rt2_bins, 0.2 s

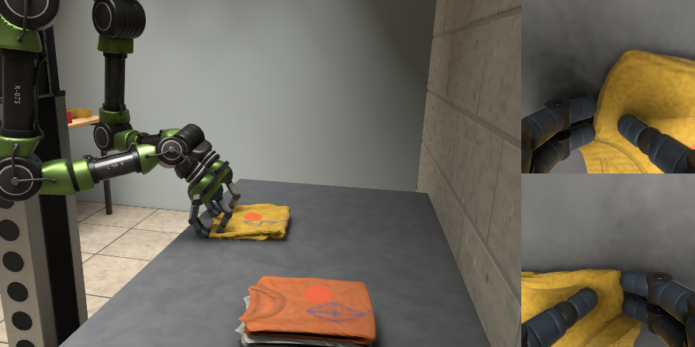R 429 -74 819, 15 3 -99, -99 -7 -16, 17, tips 0 -17 143, 12 17 145, -12 17 145. L 425 80 819, 15 -3 -99, 99 -6 15, 16, tips 0 16 143, 12 -17 145, -12 -17 145. Base. Camera 677 -1136 1268, -11 96 -26, 99 12 1

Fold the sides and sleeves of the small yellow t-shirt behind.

0 130 128 128 128 128 128 239 128 129 128 128 126 128 128 127 128 130 128 128 128 128 128 244 128 124 127 128 131 128 128 131 127 128 128 128
